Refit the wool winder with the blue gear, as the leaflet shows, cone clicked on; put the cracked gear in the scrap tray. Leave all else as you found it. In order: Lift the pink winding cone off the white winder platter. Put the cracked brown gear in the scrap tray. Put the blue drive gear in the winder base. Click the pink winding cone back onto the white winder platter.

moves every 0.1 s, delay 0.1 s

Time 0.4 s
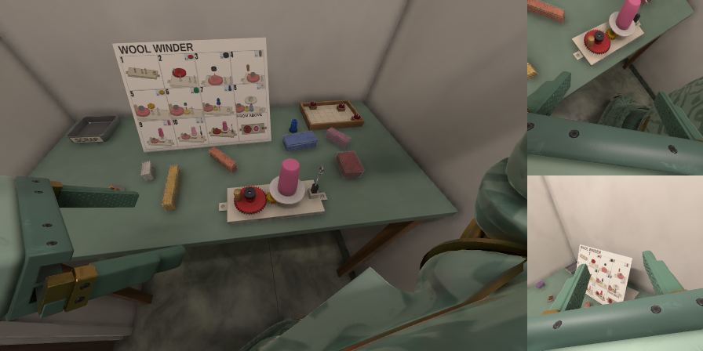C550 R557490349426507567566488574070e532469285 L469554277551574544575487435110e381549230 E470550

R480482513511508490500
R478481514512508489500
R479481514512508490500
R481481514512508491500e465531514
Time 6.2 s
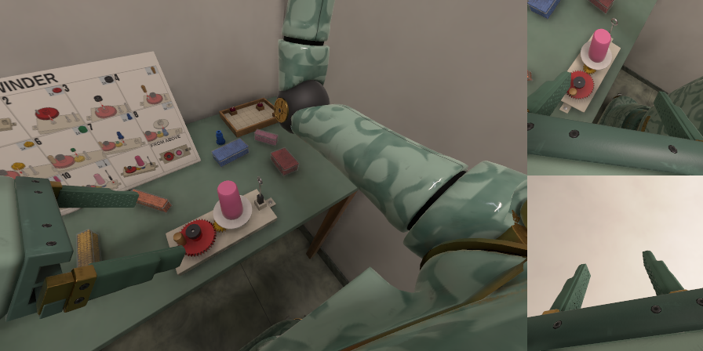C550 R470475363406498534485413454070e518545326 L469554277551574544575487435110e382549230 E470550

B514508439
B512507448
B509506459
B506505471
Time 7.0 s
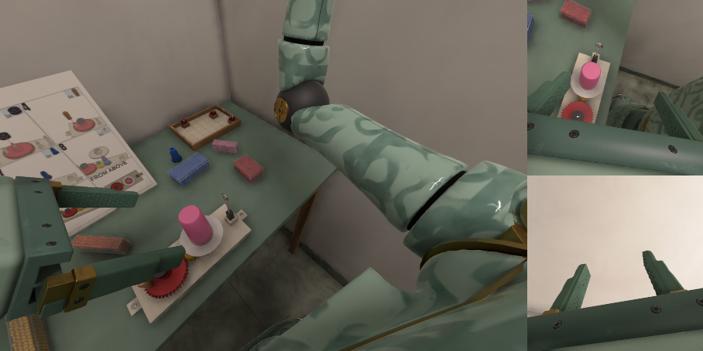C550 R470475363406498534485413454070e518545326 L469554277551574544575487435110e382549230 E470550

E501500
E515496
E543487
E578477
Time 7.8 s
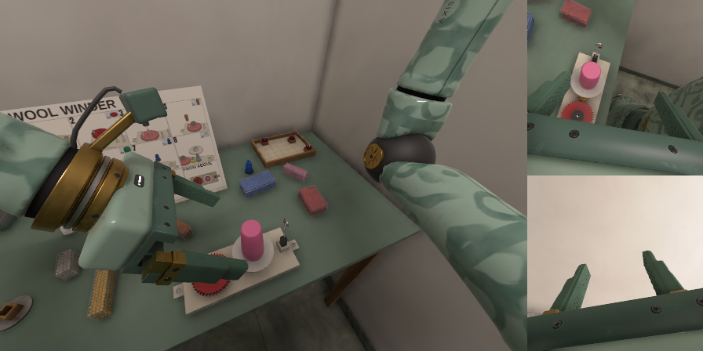C541 R544478359438498578463413468070e565548301 L498557285567574510529487405110e399552292 E502541

E590474
E554484
hold
hold
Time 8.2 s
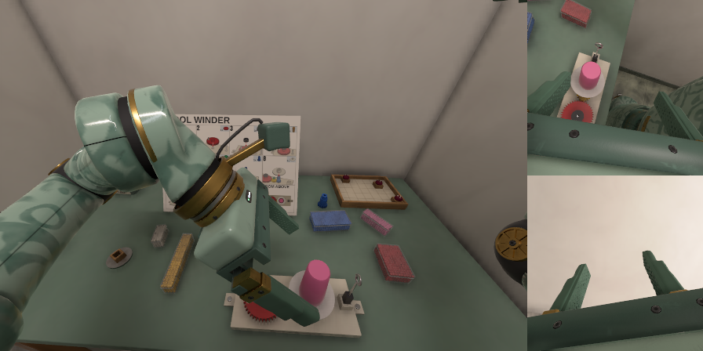C536 R582480339465498594455413481070e584550278 L515559283567574489498487401110e423554320 E520536

hold
hold
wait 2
R494508495498499497500 L496500505500497502460
R488518490495498494500 L492500511500493505500
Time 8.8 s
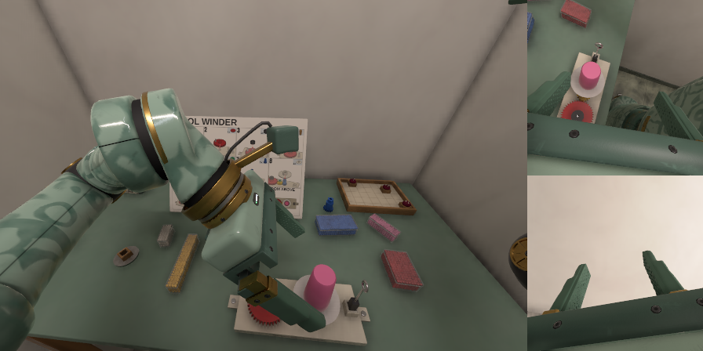C535 R582481337465500594453413482070e585551277 L515559284566574490499487401105e423553320 E520535

R482528484492496491500 L488500517500489507500
R477536480490495488500 L486500522500486509500
R475541478489494486500 L484500525499485510500
R474543477488494486500e519514488 L483500525499485511500
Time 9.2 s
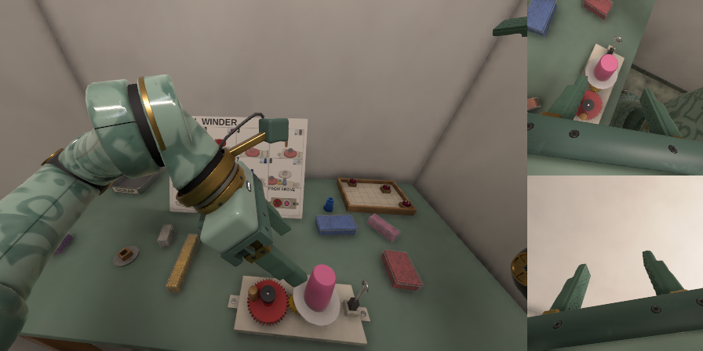C535 R574493331462515591443419489070e590557274 L510559292559581500517487402070e418545319 E520535

R474544476487494486500e522511486 L483500525500485511500
R475544476487494485500e525507484 L483499525500484511500
R475543476487493485500e526503483 L482499524500484511500
R475543476487493486500e524500483 L482500524500485511500
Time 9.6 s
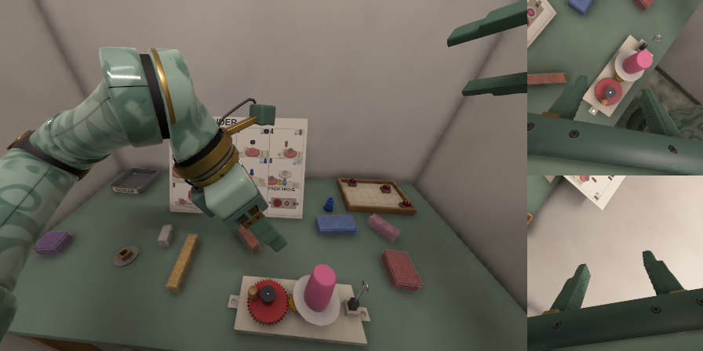C535 R562514319461541582425434497070e599561268 L502560304542590512543492410070e414537318 E520535

R475543475487494486500e522497485 L483500523500485510500
R475543475487494486500e519494487 L484499522500486509500
R476542475487493486500e516491490 L487499517500489508500
R476542475487494486500e512489493 L491499511500492505500
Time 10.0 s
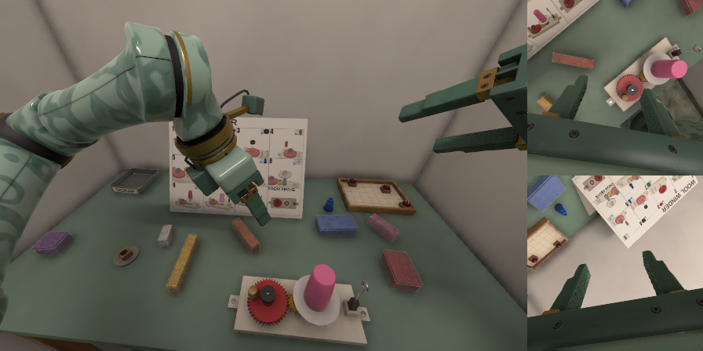C535 R551532309465562570413451500070e607560262 L495560314526595518561498421070e412531316 E520535

R476542475487494486500e508487496 L496500505500496503500
R476541474488494486500e503486500
R477541474488494486500
R477541475488494486500e499479505 L500499499
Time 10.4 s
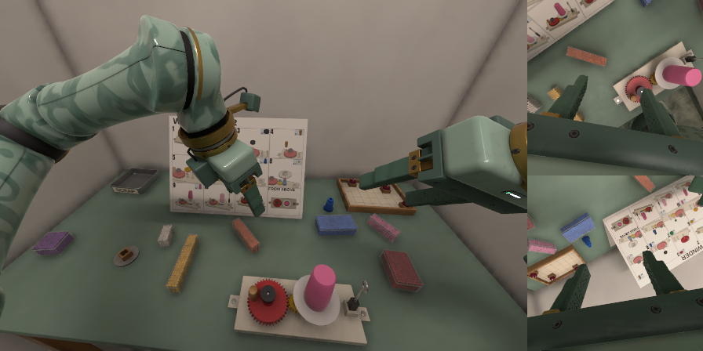C535 R542549300474578557405468500070e609554262 L494560315523595519564500423070e413530316 E520535

R477540475488494486500e493478509
R477539474488494486500e485483514
R478537476488494487500
R480534478489495488500e479484516
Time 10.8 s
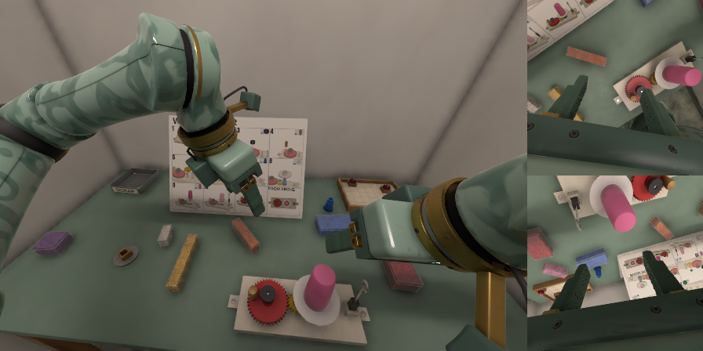C535 R532566289488590541401489495070e603546267 L494560315523595519564500423070e413530316 E520535

R486525483492496491500e483487512
R491516488495497495500e488493507
R495507494497499498500e494497504
R498502498
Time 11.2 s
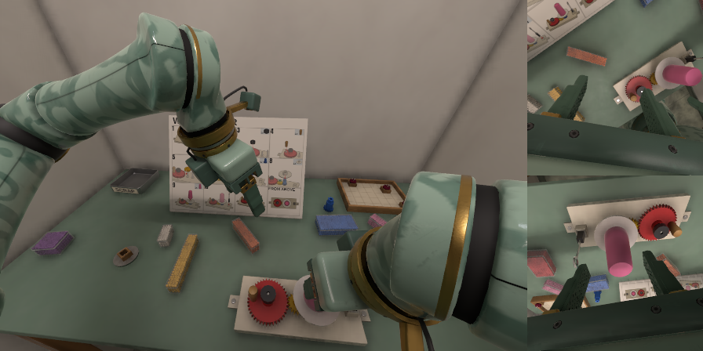C535 R527576283497595531400500491070e598542271 L494559315523595519564500423070e413530316 E520535

hold
hold
hold
hold
R499507507
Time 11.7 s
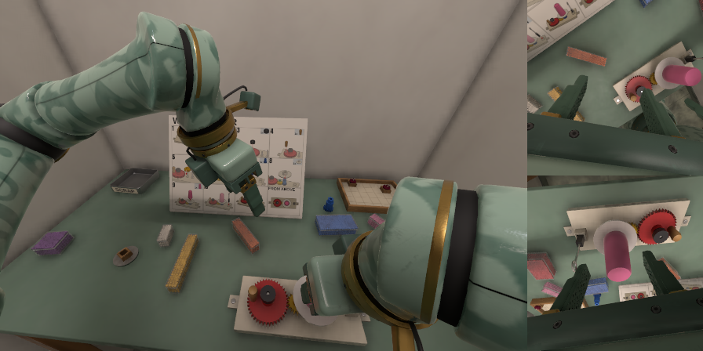C535 R526576282497595531400500491070e598542271 L494559315523595519564500423070e413529316 E520535

R499515515
R499521519
R498525519e495534499
R498525513e495534497
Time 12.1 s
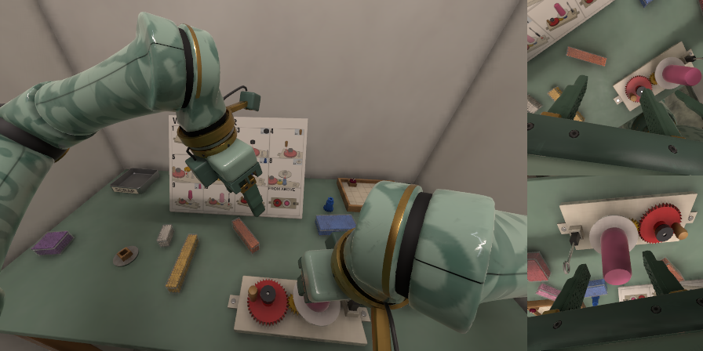C535 R526583289497595530400500491070e596553271 L494559315523595519564500423070e413529316 E520535

R499523505e497528495
R500518500e499521495
R500513499
R500507499
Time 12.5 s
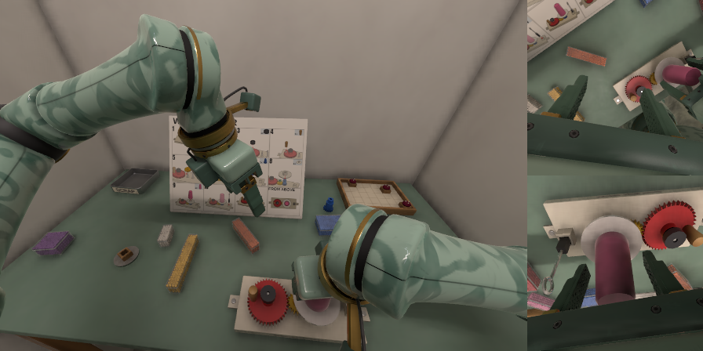C535 R525593292497595530400500491070e596563270 L494560315523595519564500423070e413530316 E520535

hold
hold
R500499500500499500460
R500500500500499500460
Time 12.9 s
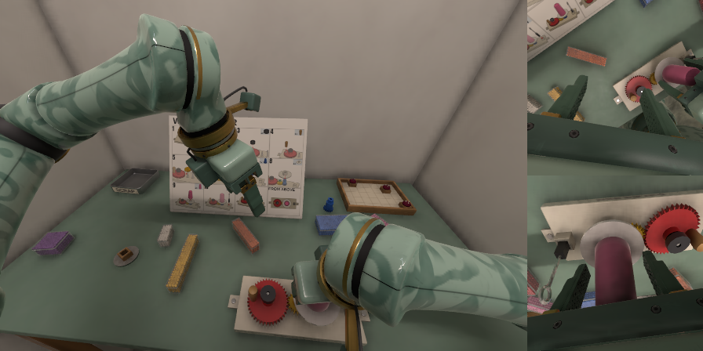C535 R525594291497595531400500491069e596564269 L494560315523595519564500423070e413530316 E520535

R500500500500500500460
R500500499500500500490
R500500499500500500490
R500500499500500500490
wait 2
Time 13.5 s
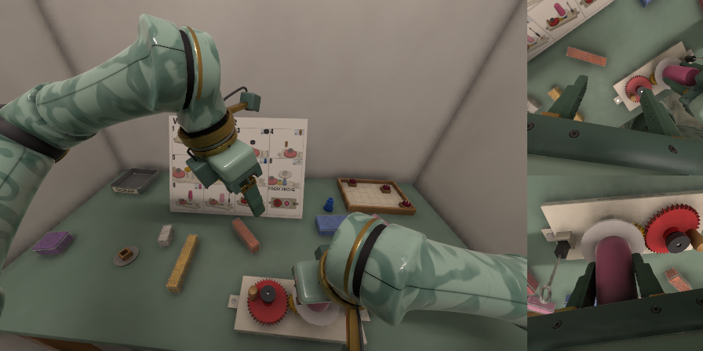C535 R525594291497595531400500491044e596564269 L494560315523595519564500423070e413530316 E520535

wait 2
R500493500
R500485500
R499477500
R500470500e499471506
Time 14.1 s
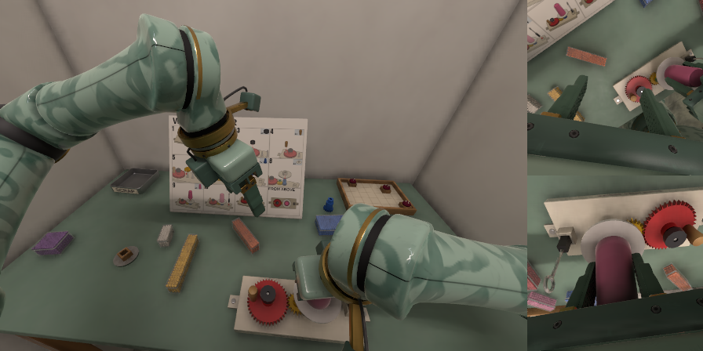C535 R525588292497595531400500490044e596558271 L494560315523595519564500423070e413530316 E520535

R502461500e500464505
R505457503500501500500e503461502 L501500499500500500485
R518466511500503500500e513473493 L506505494500501500500
R533480519501505500500e521492486 L513512489500503499500
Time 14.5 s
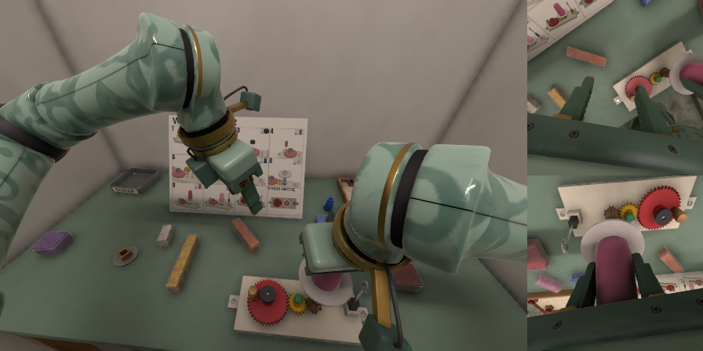C535 R529572294498595531400500492044e599543271 L495560314523595519563500423055e414530317 E520535

R542492523501507500500e524507483 L522520483501504499500
R543499525501507500500e522513483 L528526479501505499500
R543500525501507499500e520514483 L530527476500506499500
R543501525502506499500 L530528475500507499500
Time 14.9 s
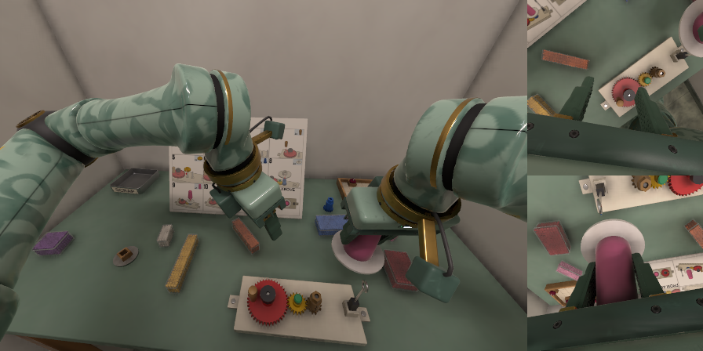C535 R547571305500595531400500502044e608548263 L506571306526595518558500418055e425535321 E520535

R542501524502506499500 L531529475501507499500
R539501522501506499500e513506487 L531529474501506499500
R530500517501505499500e510502490 L530527475500506499500
R520500511501503500500 L527525478500506499500
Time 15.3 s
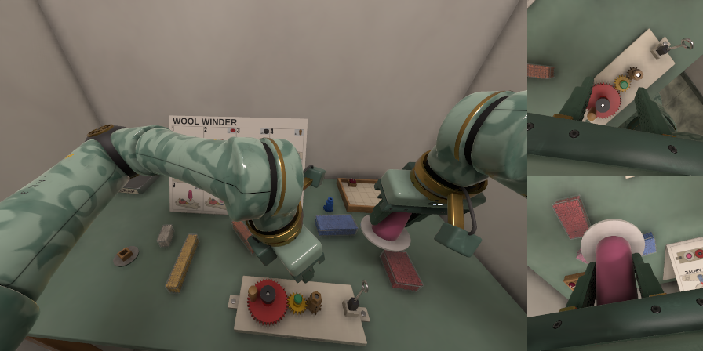C535 R564571315503594533401500511044e613551258 L521585294528595516548500413055e442542324 E520535

R510500506501502500500 L521520483500505498500
L514513488
L507506494500501499500
L502502497
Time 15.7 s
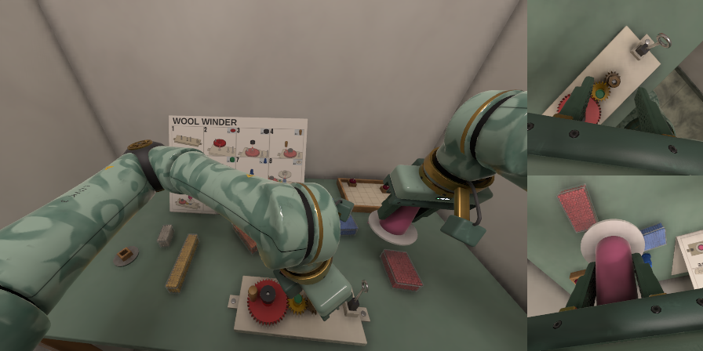C535 R566571316504594533401500512044e614552257 L526590290530594515545500411055e451548323 E520535

L500500499
hold
L500501500500500500487
L501511502
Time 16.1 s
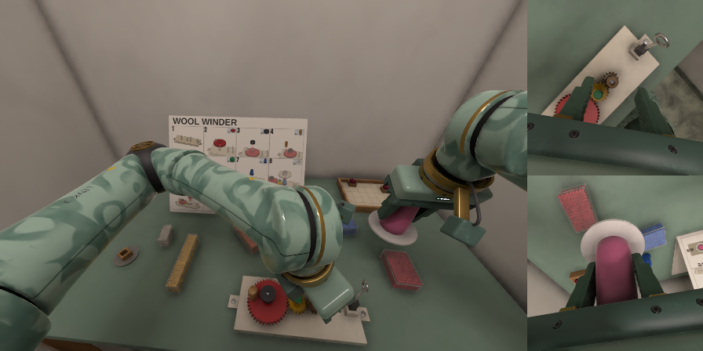C535 R566571316504594533401500512044e614552257 L526591290530594515545500411043e451548323 E520535

L503521503
L503526502
L501526501e498527496
L500522500
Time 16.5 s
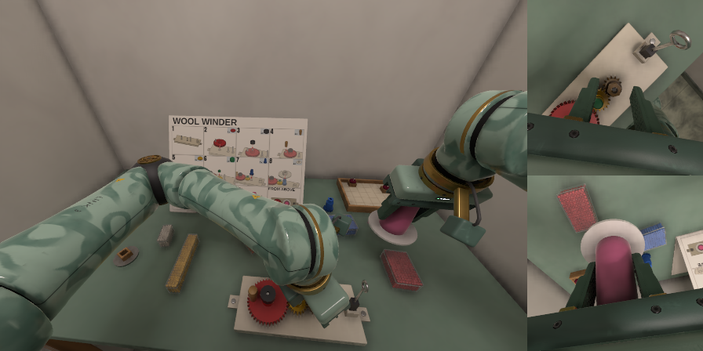C535 R566571316504594533401500512044e614552257 L527600291530594515545500411042e450558322 E520535

L499515500
L499507499
L500502499
L500500499
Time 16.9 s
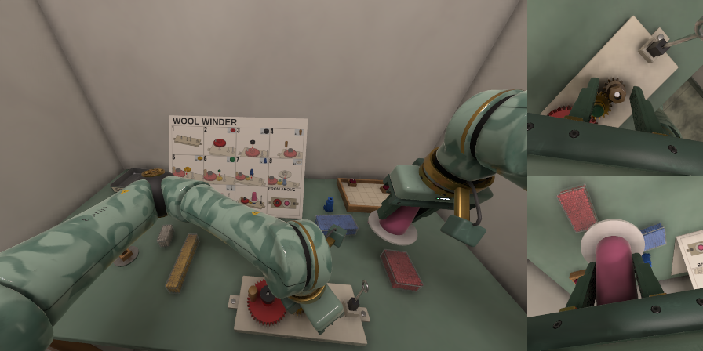C535 R566571316504594533401500512044e614552257 L527605291530594515545500411042e449562322 E520535

L500500499501500500460
L500499499501500500460
L500499500500500500460
L500499500500500500490
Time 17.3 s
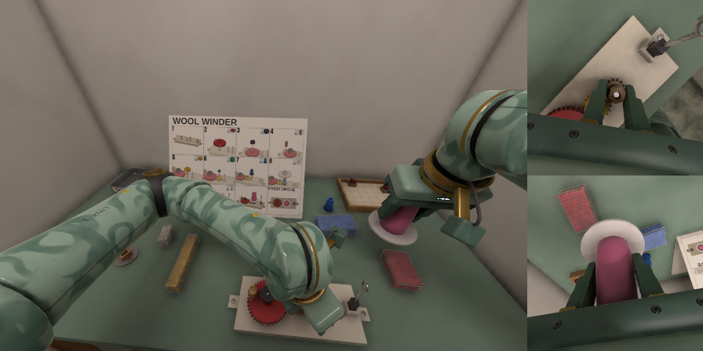C535 R566571316504594533401500512044e614552257 L527605291530594515545500411022e450562322 E520535

L499499499500500500490
L499499499500500500490
hold
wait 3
L500491500
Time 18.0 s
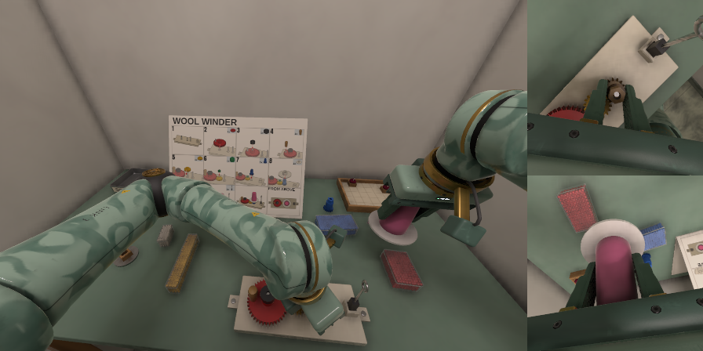C535 R566571316504594533401500512044e614552257 L527605291530594515545500411022e450562322 E520535

L500481500
L500470499
L498463501
L492462509500497500500
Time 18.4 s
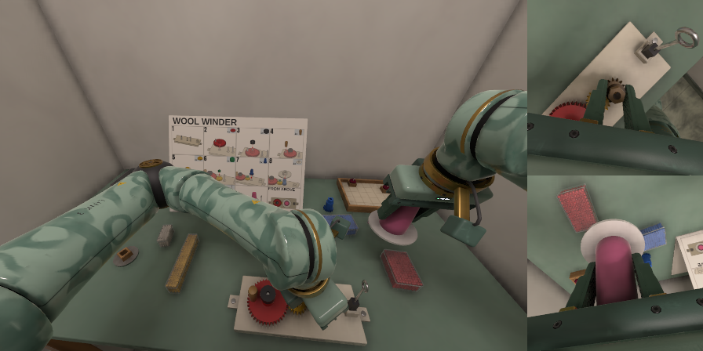C535 R566571316504594533401500512044e614552257 L527593291530594516545500411022e450551323 E520535

L484467519499493500500
L474477529499489501500
L467486537500486501500e460491498
L464489539500485501500
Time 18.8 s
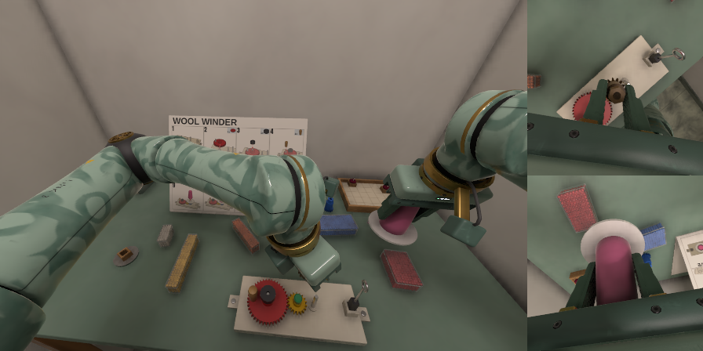C535 R566571316504594533401500512044e614552257 L519583301528594518556500417022e437543324 E520535

L463489539500485501500
L463487538500484501500
L462486537500484501500
L461486536500484501500
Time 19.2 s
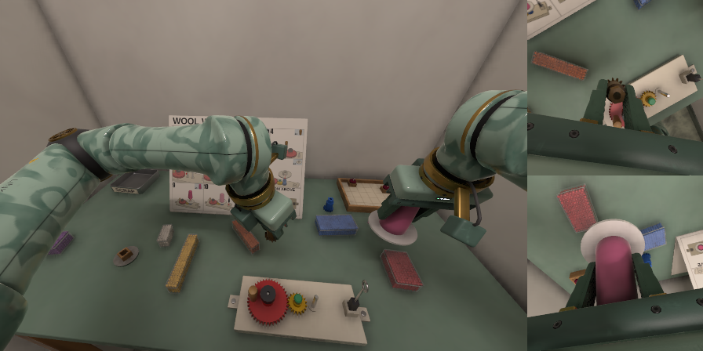C535 R566571316504594533401500512044e614552257 L503578318522595523573499432022e418540320 E520535

L460486534500484501500
L459486534500484501500
L458487533500484501500
L457488532500484501500
